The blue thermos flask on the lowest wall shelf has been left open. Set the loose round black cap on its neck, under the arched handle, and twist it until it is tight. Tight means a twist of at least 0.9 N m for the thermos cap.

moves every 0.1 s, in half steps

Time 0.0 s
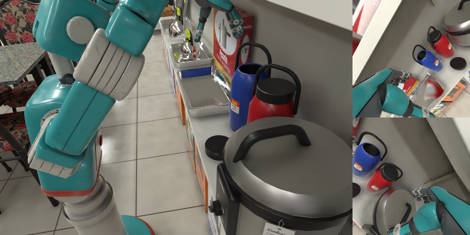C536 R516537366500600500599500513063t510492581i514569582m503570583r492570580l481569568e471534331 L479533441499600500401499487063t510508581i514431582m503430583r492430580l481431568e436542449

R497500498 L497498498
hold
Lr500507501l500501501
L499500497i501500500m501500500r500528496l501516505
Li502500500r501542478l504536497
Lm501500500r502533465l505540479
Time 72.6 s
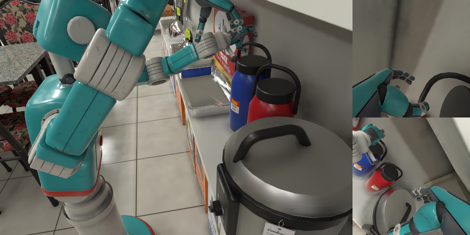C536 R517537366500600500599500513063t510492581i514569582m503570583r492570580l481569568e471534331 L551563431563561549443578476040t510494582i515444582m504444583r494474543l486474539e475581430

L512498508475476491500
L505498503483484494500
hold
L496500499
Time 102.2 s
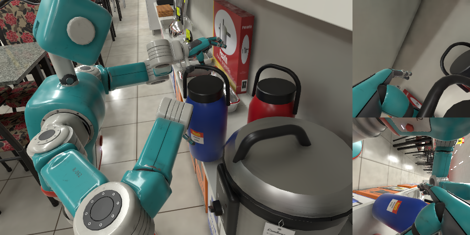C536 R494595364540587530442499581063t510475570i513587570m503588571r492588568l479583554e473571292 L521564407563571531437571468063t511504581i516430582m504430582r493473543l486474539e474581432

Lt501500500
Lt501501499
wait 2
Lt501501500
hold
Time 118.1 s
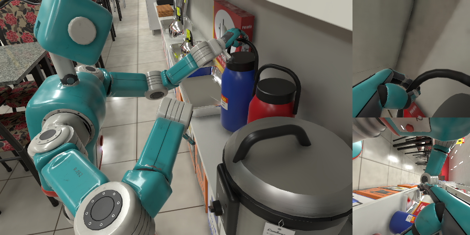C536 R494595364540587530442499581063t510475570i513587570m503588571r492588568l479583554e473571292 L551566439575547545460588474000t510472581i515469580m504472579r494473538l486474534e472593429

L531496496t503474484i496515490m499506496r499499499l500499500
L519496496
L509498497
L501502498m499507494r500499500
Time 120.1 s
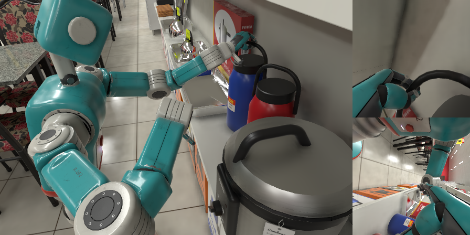C536 R494595364540587530442499581063t510475570i513587570m503588571r492588568l479583554e473571292 L557568438576547545460588474000t510472581i515469580m503472579r493472537l486473534e475591426

L496502499t500493497i499504498m500502498
Lt500501500i500499500m500499500
Lt500503500i500497500m500497500
Lt500505500i500496500m500495500
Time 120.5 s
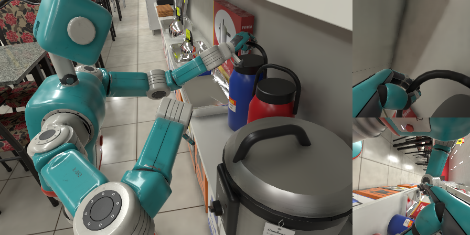C536 R494595364540587530442499581063t510475570i513587570m503588571r492588568l479583554e473571292 L557569438576547545460588474000t510474581i515467581m503471579r493472537l486473534e475591425

Lt500517501i501482502m501478503r500500501l500500502
Lt500521501i501476502m501470502r500501504l500501502
Lt500518501m502467499r500501503l500501504
L492498497i500489500m501483499
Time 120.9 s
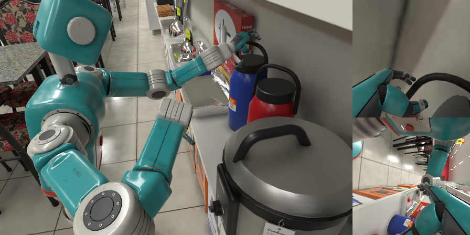C536 R494595364540587530442499581063t510475570i513587570m503588571r492588568l479583554e473571292 L557569438576547545460588474041t510493582i516445583m504441582r493473540l485474536e475591425

L486494496m500498501r500501502e497498508
L478488490m499506502r500501502
L468482487r500501502l501500501
L453476481
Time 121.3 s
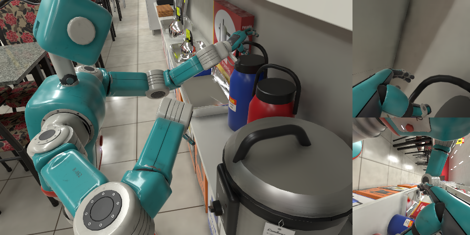C536 R494595364540587530442499581063t510475570i513587570m503588571r492588568l479583554e473571292 L553567436576547545460588474048t510498582i516441583m504439583r493474542l485474538e473592427

L438472481r500500501
L424476489
L413480498
L415488507
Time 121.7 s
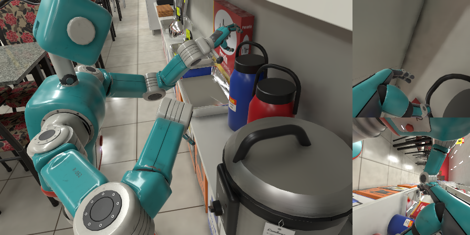C536 R494595364540587530442499581063t510475570i513587570m503588571r492588568l479583554e473571292 L538562433576547545460588474047t510498582i516441583m504440583r493474543l486474539e469597432

L427496513
L457500510
L482500505500500500500
hold
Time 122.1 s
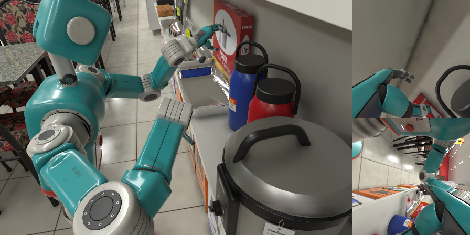C536 R494595364540587530442499581063t510475570i513587570m503588571r492588568l479583554e473571292 L529562435576547545460588475047t510498582i516441583m504440583r493474543l486474539e465600437

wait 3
L500498500
L501498503
hold
hold
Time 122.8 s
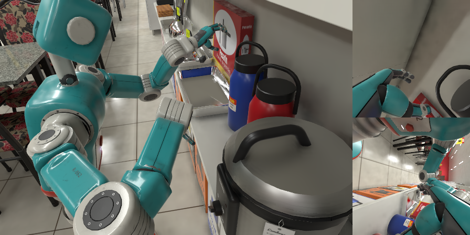C536 R494595364540587530442499581063t510475570i513587570m503588571r492588568l479583554e473571292 L529562435576547545460588475047t510498582i516441583m504440583r493474543l486474539e465599437

hold
hold
hold
hold
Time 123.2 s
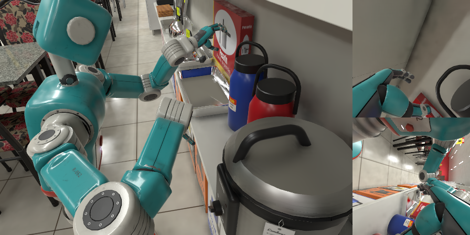C536 R494595364540587530442499581063t510475570i513587570m503588571r492588568l479583554e473571292 L529562435576547545460588475047t510498582i516441583m504440583r493474543l486474539e465599437

hold
hold
hold
hold
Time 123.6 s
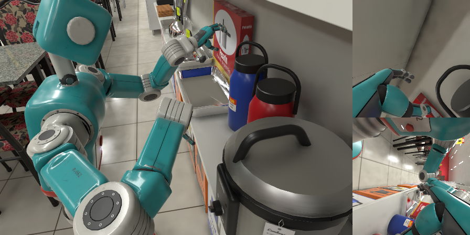C536 R494595364540587530442499581063t510475570i513587570m503588571r492588568l479583554e473571292 L529562435576547545460588475047t510498582i516441583m504440583r493474543l486474539e465599437

done
